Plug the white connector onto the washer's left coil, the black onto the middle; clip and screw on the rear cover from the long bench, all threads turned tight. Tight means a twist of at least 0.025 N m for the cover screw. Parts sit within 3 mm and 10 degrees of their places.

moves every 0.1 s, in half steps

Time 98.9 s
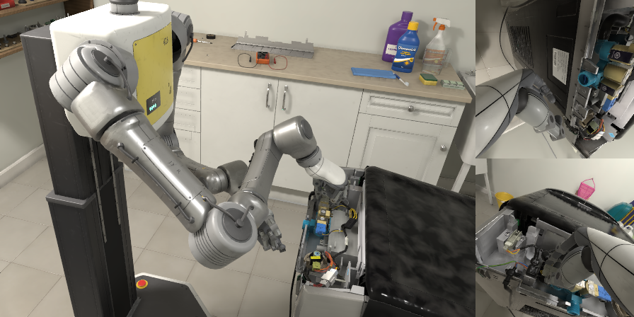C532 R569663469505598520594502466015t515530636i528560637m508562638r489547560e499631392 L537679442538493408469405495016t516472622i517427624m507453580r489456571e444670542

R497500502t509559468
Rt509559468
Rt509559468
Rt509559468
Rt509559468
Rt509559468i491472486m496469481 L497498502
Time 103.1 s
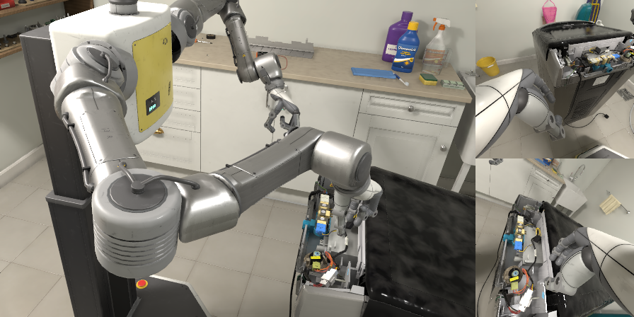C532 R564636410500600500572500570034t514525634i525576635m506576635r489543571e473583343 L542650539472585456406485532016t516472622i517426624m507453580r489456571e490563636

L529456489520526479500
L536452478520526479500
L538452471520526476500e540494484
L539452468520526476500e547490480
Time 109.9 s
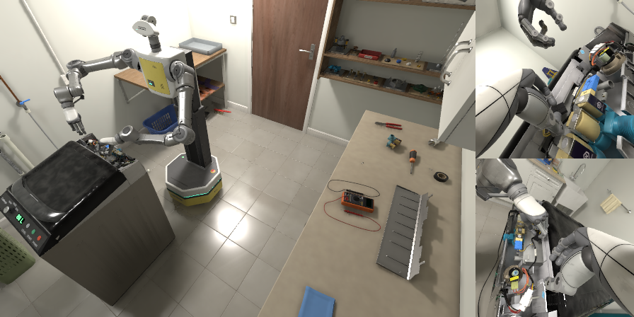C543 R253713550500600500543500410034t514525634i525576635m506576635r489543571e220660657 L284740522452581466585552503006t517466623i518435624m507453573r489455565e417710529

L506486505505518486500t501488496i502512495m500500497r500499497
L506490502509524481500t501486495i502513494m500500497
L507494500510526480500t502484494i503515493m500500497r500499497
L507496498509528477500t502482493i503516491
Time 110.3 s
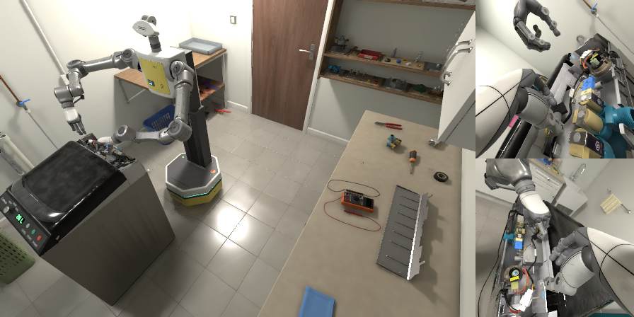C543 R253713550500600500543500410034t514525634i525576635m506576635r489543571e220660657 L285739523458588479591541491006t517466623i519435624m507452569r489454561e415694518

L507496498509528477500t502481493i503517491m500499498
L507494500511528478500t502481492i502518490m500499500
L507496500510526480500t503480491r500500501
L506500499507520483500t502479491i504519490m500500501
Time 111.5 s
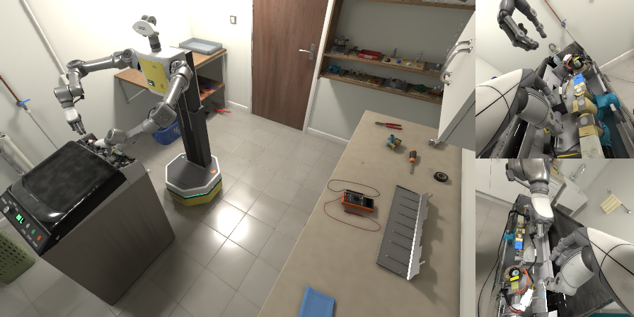C543 R253713550500600500543500410034t514525634i525576635m506576635r489543571e220660657 L287741523472596495592525471006t517465623i520435625m507452568r489454561e402662509

Lt503475489
Lt501487495i501513493
Lt500500499i501500500
Lt500501500i500499500
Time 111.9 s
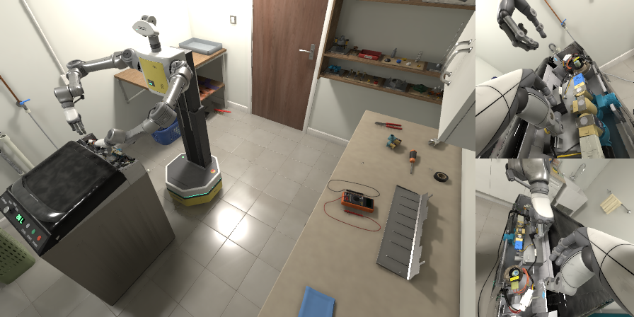C543 R253713550500600500543500410034t514525634i525576635m506576635r489543571e220660657 L287741523472596495592525471006t517465622i519434625m507452568r489454561e402662509

Li501499500
Lt500502500i500498500
Lt499503500i499496500m500501503r500501503
Lt499506500i498494499m500501507r500502506
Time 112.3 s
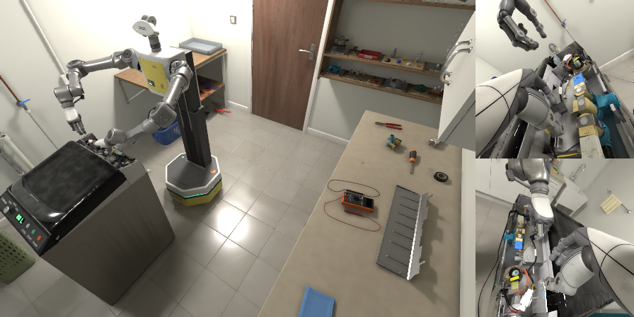C543 R253713550500600500543500410034t514525634i525576635m506576635r489543571e220660657 L287741523473596495592525471010t517468623i519431625m507452570r489454562e402662509

Li498494499m500502508r500503507
Lm500500507r500502507
Lm500500505
Lr500500503
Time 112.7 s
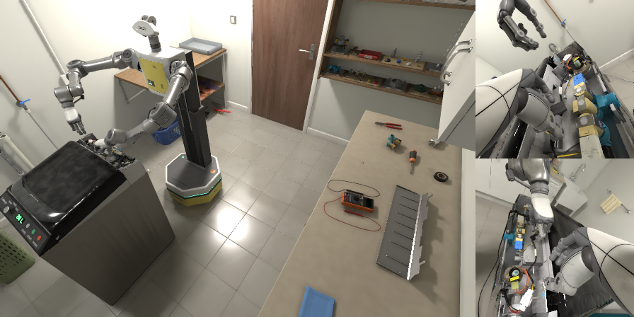C543 R253713550500600500543500410034t514525634i525576635m506576635r489543571e220660657 L287741523473596495592525471016t516472623i517426624m507453579r489457570e402662509

Lm500500502
hold
Li500501500
hold
L503494502
L503486502
L504472501
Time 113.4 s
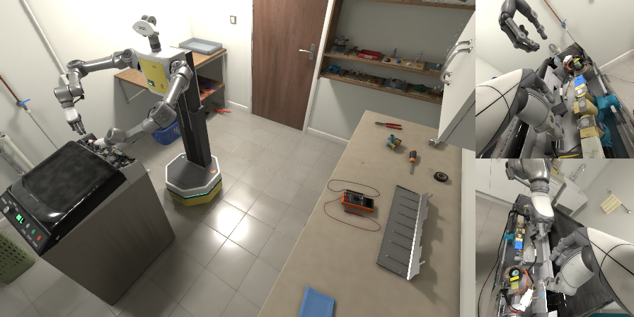C543 R253713550500600500543500410034t514525634i525576635m506576635r489543571e220660657 L287739523472596495592525471016t516472623i518427624m507453580r489457571e403661509

L506458499500498500500
L512452494501492498500
R504498501500498500500 L521456488504486495500
R511500498499494502500 L534466478506478492500
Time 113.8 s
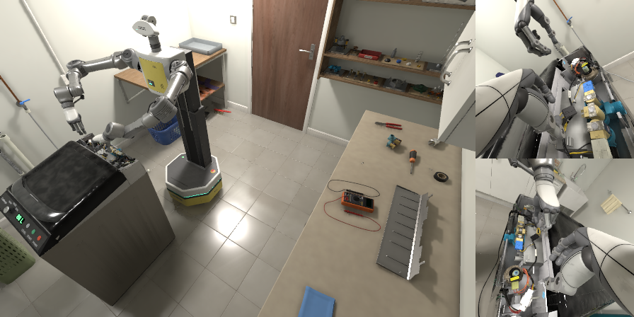C543 R253713550500600500544500410034t514525634i525576635m506576635r489543571e220660657 L290730521475597495595523479016t516472623i518427624m507453580r489457571e405653508

R521502495497490508500 L543474472507472490500e525464496
R531506491496484512500 L548480468505468489500
R543508489495476516500 L548482468505466489500
R549510487495470521500 L550484469507466488500
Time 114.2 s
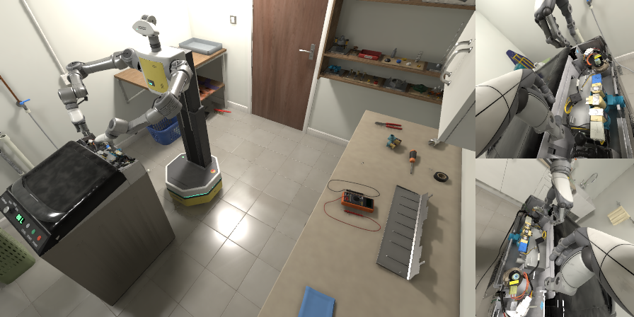C543 R260715547490599497556502417034t514525634i525576635m506576635r489543571e220662653 L300727514484599495599516503016t516472623i518427624m507453580r489457571e413647507

R551510485495470521500 L548482468507468488500
R551512485495470521500 L548480468507468488500
R551512485493470520500 L548482468507468488500
R551512488493470520500 L547482470505468489500
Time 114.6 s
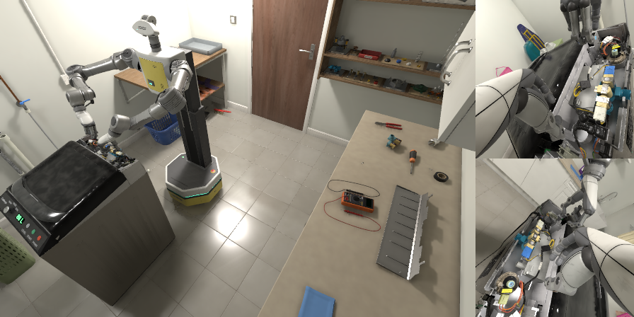C543 R269718543477597489572509431034t514525634i525576635m506576635r489543571e222664644 L310723507493600497596507527016t516472623i518427624m507453580r489457571e419641508

R550512489493472520500 L544484470505468489500e512468504
R548512488493472520500 L538486476504474491500e506466505
R547512487495470521500 L526490484503482492500e500480503
R548514488496470519500 L515492493e499490502
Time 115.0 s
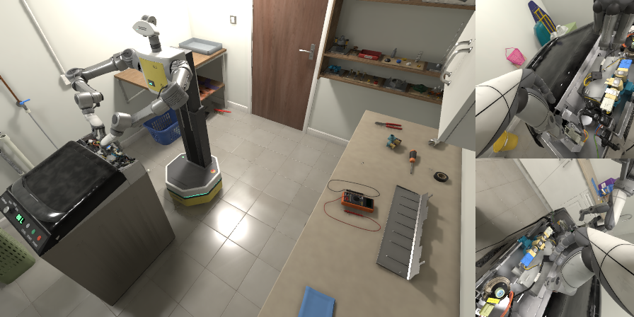C543 R279721540466592478583518448034t514525634i525576635m506576635r489543571e225667636 L317721503499600500590501543016t516472623i518427624m507453580r489457571e422635509

R549512487494470518500 L505494496501496498500
R549512487493470520500
R548512488493470520500 L500498503
R544516487493472520500
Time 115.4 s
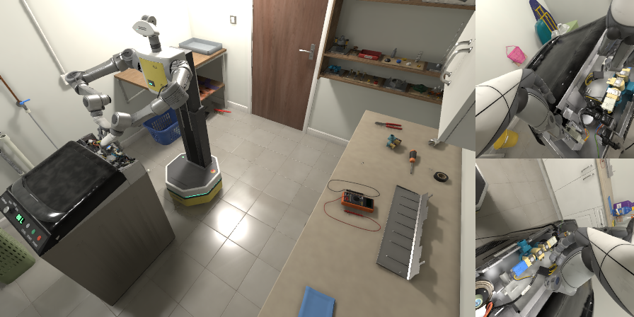C543 R289724536460585466590528466034t514525634i525576635m506576635r489543571e229668627 L318721502500600501590500544016t516472623i518427624m507453580r489457571e423634509

R537518487494474518500
R522526484498480513500
R504536481497488508500
R491538481498494503500
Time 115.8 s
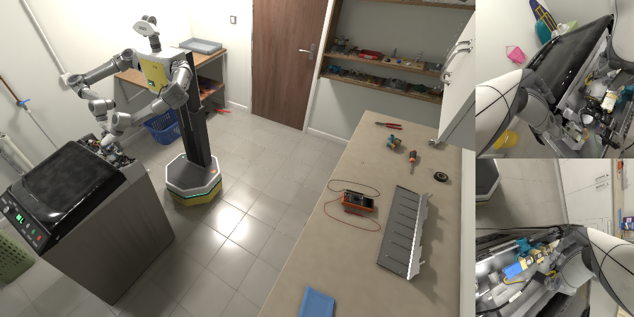C543 R292730532457581459590536476034t514525634i525576635m506576635r489543571e233671621 L318721502500600500590500544016t516472623i518427624m507453580r489457571e423634509

R487528488
R490516493
hold
hold
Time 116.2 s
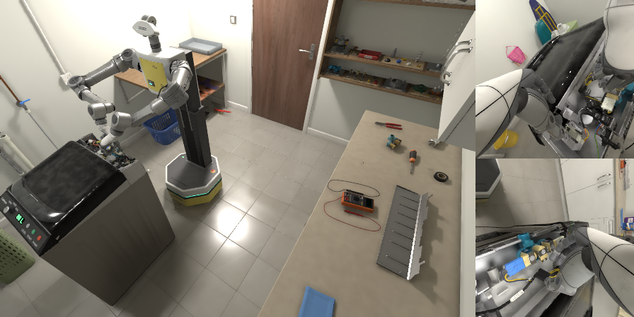C543 R290733530457580459590536476034t514525634i525576635m506576635r489543571e234673621 L318721502500600500590500544016t516472623i518427624m507453580r489457571e423634509

hold
hold
hold
R499498504
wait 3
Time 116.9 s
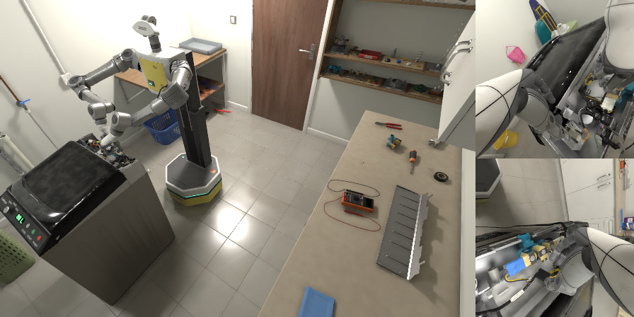C543 R290733530457580459590536476034t514525634i525576635m506576635r489543571e234673621 L318721502500600500590500544016t516472623i518427624m507453580r489457571e423634509

R495506496500498500500
R490516493
R485526489500498503500
R482532487
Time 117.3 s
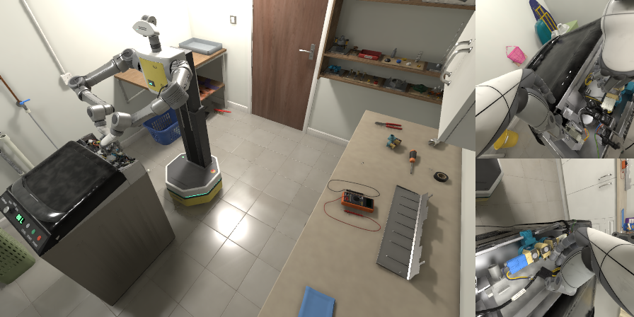C543 R288736528457580458590536478034t514525634i525575635m506576635r489543571e234674621 L318721502500600500590500544016t516472623i518427624m507453580r489457571e423634509

R484528488499498502500
R487526491i501504501
R491522496i502506502
R493518500i503507502
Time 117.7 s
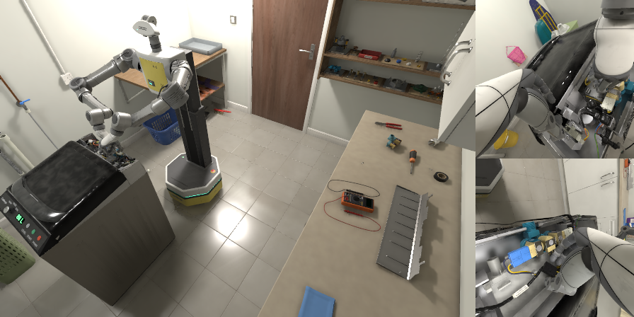C543 R286741525458580457591536478033t514525634i524574635m506576635r489543571e235676620 L318721502500600500590500544016t516472623i518427624m507453580r489457571e423634509

hold
R501508506
hold
Ri503504500
Rt500501500i502501500m500499500
Rt501505500i501500500m500496500
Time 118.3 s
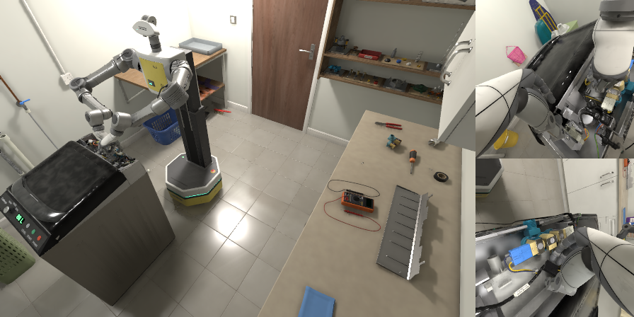C543 R285741525458580458591536478034t514525634i525575636m506575635r489543571e235676620 L318721502500600500590500544016t516472623i518427624m507453580r489457571e423634509

hold
Ri501500500m500496500
Rt501504500m500496500
R500506507500498503500m500496500
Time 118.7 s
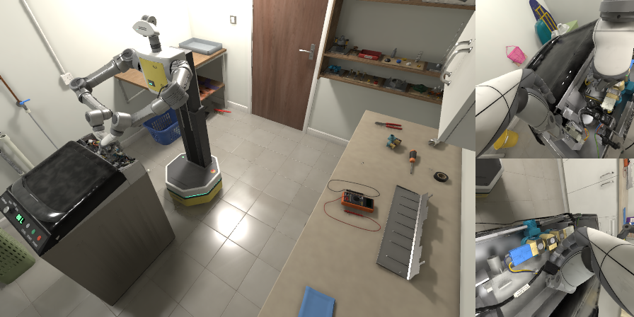C543 R285741525458580458591536478025t515531634i524573635m506571635r489543571e235677620 L318721502500600500590500544016t516472623i518427624m507453580r489457571e423634509

Rt500503500m500495500
Rt500503500m501500500
Rt500507498i501496499m500497498r500500499
Rt502522492i500489497m500489495r500500497
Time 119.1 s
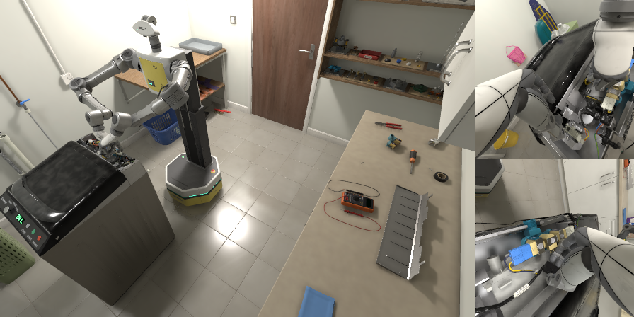C543 R285742525458580457591536478022t516533634i524573635m507570635r489543571e235676620 L318721502500600500590500544016t516472623i518427624m507453580r489457571e423634509

Rt504535484i499481494m499481491
Rt504535483i499482494m499479490r500500497
Rt504534484i499482494m498478490r500500497
Rt503534484r500500497
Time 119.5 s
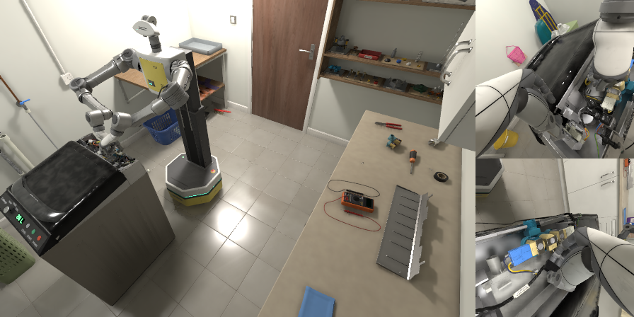C543 R285742525458580458591536478016t516537633i524569634m507569635r489543567e235677620 L318721502499600500590500544016t516472623i518427624m507453580r489457571e423634509

Rt503534484r500500497
Rt503534483m501480490r500501497
Rt503535483r500501497
R499502509t503535483r500501497
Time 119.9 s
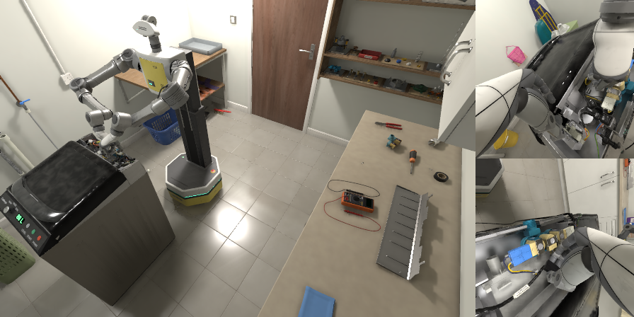C543 R286742525458580458591536478016t516537633i524569635m508568635r489544564e235677620 L318721502499600500590500544016t516472623i518427624m507453580r489457571e423634509

R499498509t503534483
R499494509502500501500t503535483r500501498
R500490507504504495500t503535483i499484494
R501488506508508489500t503534483m497479490r500502499
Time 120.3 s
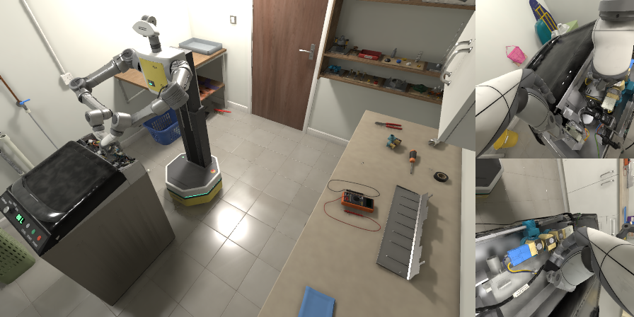C543 R285741525458581459591535477016t516537633i525569634m509569635r489545561e235676620 L318721502500600501590500544016t516472623i518427624m507453580r489457571e423634509

R502490504511512481500t503535483
R503492502514516478500t503535483
R503496500515520476500t502528488i498488496m499482492r500501499
R504496498515520476500t501524490i499490497m499484493
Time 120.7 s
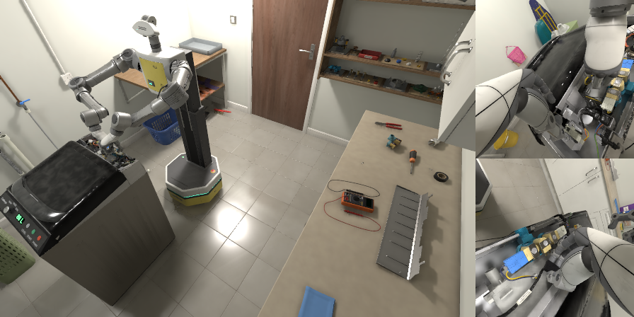C543 R286740525467590472592524469016t516537633i525569634m507568635r489547560e235675619 L317721502500600500590500544016t516472623i518427624m507453580r489457571e423634509

R501496498515520476500t501524490
R501496498516520475500t501524491
R503498500514522473500t501524491e505500494
R503498500513522475500t501524491
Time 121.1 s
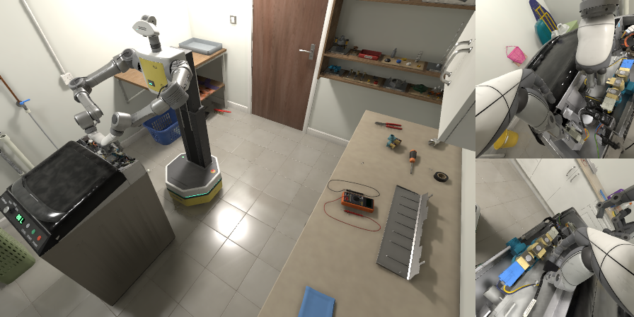C543 R287740525481597487590511457016t516536633i525569635m507568635r489547560e236675618 L318721502500600500590500544016t516472623i518427624m507453580r489457571e423634509

R500498500515520476500t501525490m499485493
R500498500515518476500t501525490
R501498498511516481500t501525490
R502498501507512488500t501525490
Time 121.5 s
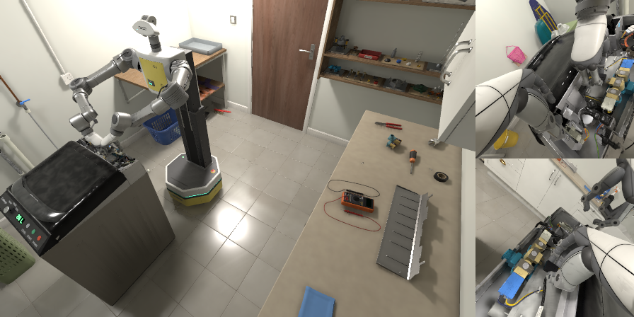C543 R288740525497600499584502446016t516536633i525569635m506568635r489547560e236676618 L318721502500600500590500544016t516472623i518427624m507453580r489457571e423634509

R502498501503506492500t501525490
R500498503t501525490
Rt501525490
Rt501525490
Rt501525490
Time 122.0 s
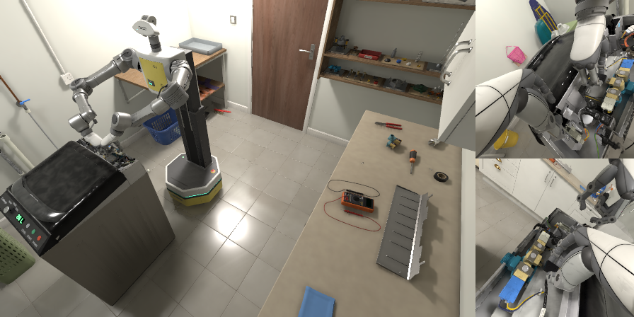C543 R288740525500600500583500444016t516536633i525569635m506568635r489547560e237677618 L318721502500600500590500544016t516472623i518427624m507453580r489457571e423634509

R502502504501500498500t501525490
R504504505t501525490
R506504509501500498500t501525490
R507500510t501525491
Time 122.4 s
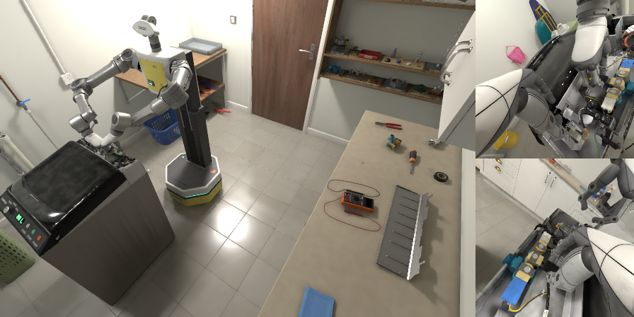C543 R289741526501600501583500444016t516536633i525569635m506568635r489547560e237677618 L318721502500600500590500544016t516472623i518427624m507453580r489457571e423634509

R506500509t501525491
R505500511t502527489i498489496m500484493
Rt502531487i498487496m500482492r500499501
Rt503534484i498485495m499481491
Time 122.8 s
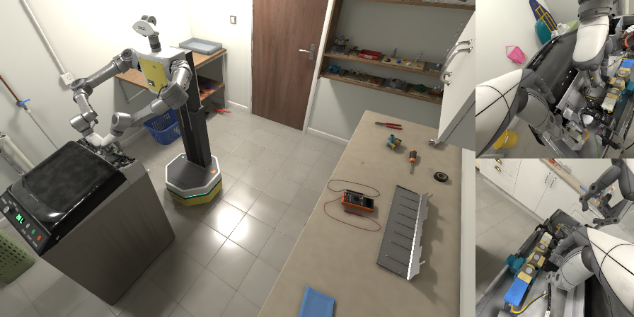C543 R290741526501600501583500444016t516536633i525568635m508568635r489547560e236677619 L318721502500600501590500544016t516472623i518427624m507453580r489457571e423634509

Rt503536482i498484494m498480490
Rt503536482
Rt504538480i498482493m499478489
R504498508t504541478i498480492m499476488
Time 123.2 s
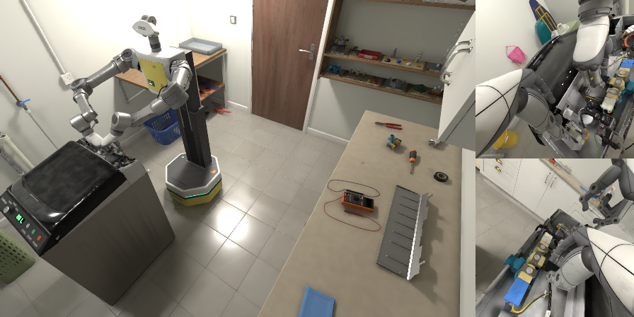C543 R290741526501600501583500444016t516537633i525569635m505568635r489546560e236677619 L318721502500600500590500544016t516472623i518427624m507453580r489457571e423634509

R507500510t504541477
R508500513t504541477
R508500516t505542477
Rt505542477i497482493
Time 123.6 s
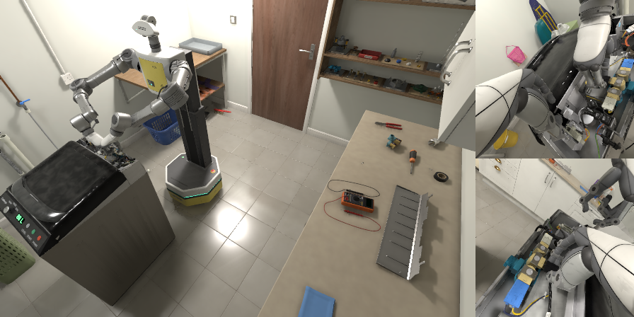C543 R290741526501600500583499444015t516536633i526567634m512568635r489546560e236677620 L317721502500600501590500544016t516472623i518427624m507453580r489457571e423634509

Rt505542477
Rt505542477
R505500514t505542477m494476487
Rt506542477m494476487
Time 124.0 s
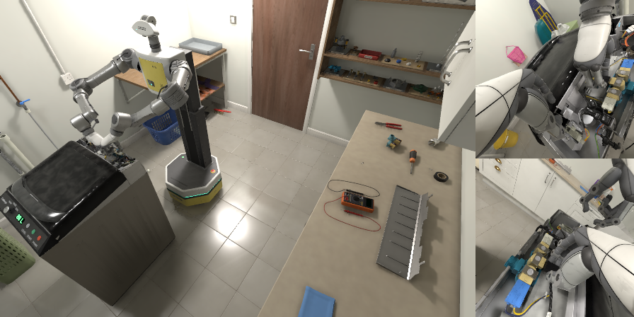C543 R290741527501600501583499444015t516536633i525568634m505568634r489546560e236677620 L318721502500600501590500544016t516472623i518427624m507453580r489457571e423634509

R507500515t506542477
R508500513t506542476m503478488
R511502515t506542476i498480492m503478489
R510502517t505543476
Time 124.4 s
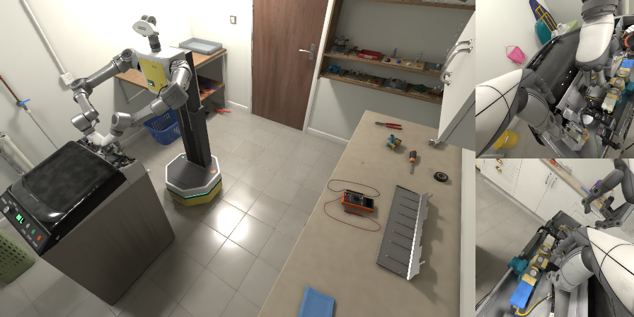C543 R291741528501600500583499444015t516536633i525568635m500565633r489546560e236678620 L317721502500600501590500544016t516472623i518427624m507453580r489457571e423634509

Rt505543476m506480490
R506500512t505543476
R504500505t505542477
R500500500t504543477m506479489
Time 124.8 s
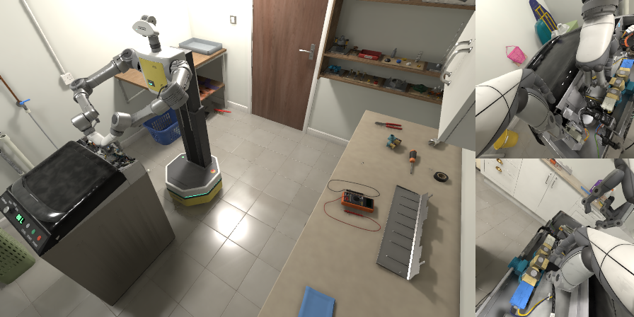C543 R291741528501600501583500444015t516536633i525568635m500565633r489546560e236678620 L318721502500600500590500544016t516472623i518427624m507453580r489457571e423634509

R498500499t504543476
Rt504543476
R499500502t504543477m506479489
Rt503543477
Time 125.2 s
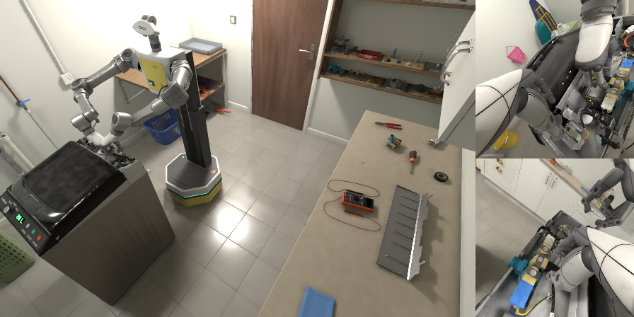C543 R291741528501600501583500444015t516536633i525568635m506567634r489546560e236678620 L318721502500600500590500544016t516472623i518427624m507453580r489457571e423634509

Rt502539480i497481493m503480490r500501499
R500500503t501534484i497485495m497483493
R499498502t502538480i497483493m497481491
Rt503542477i498480492m500477488
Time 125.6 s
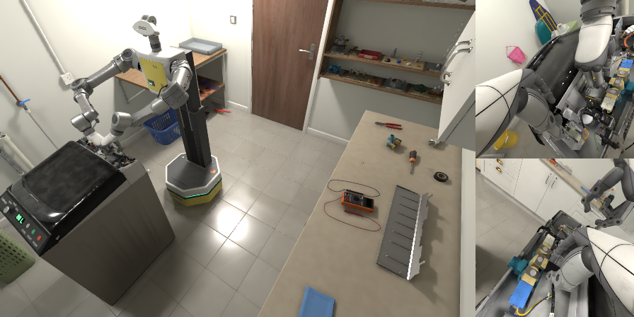C543 R291741528501600501583500444016t516536633i524568634m507568635r489547560e236678620 L318721503500600500590500544016t516472623i518427624m507453580r489457571e423634509

Rt503542477m499477488
Rt501536482i498484494m497481491
Rt501534484i498485495m495483492
R497498500500500500500t502538481i498483494m499479490
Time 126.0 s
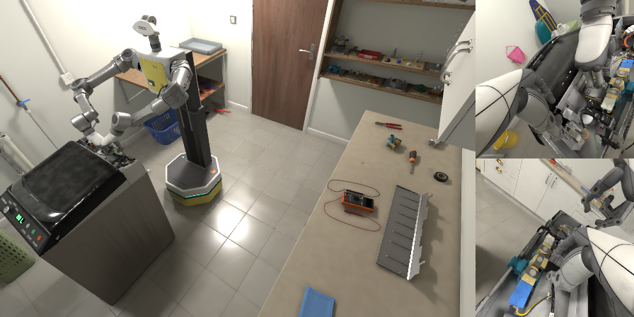C543 R291741528501600501583500444016t516536633i525568635m507568635r489547560e236678620 L318721503500600500590500544016t516472623i518427624m507453580r489457571e423634509

Rt501531486i499486495m499483492 L500496503
Rt500511497i499495499m500494498 L499488504
Rt500499500i499500500m501500500 L499474509500496500500
Ri499501500m500501500 L498450516500490500500
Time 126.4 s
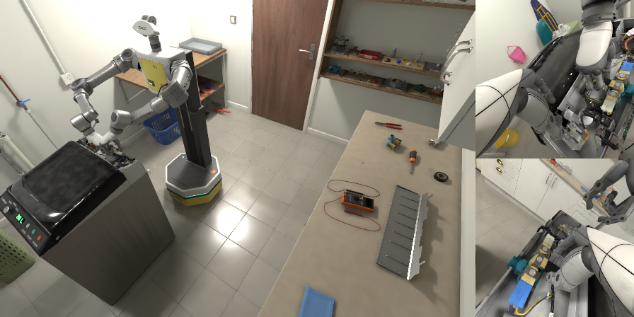C543 R291741528501600501583500444019t516534634i524570635m507569635r489547560e236678620 L318717503499600501589500546016t516472623i518427624m507453580r489457571e423633509

L498426523500486500500
Rt500500499i500501500m500501500 L496412526498484499500
R500494503t500498500i500502500m500503500 L496408529498482499500e489436515
R500480503t499496500i500504500m500504500 L496408529500482497500
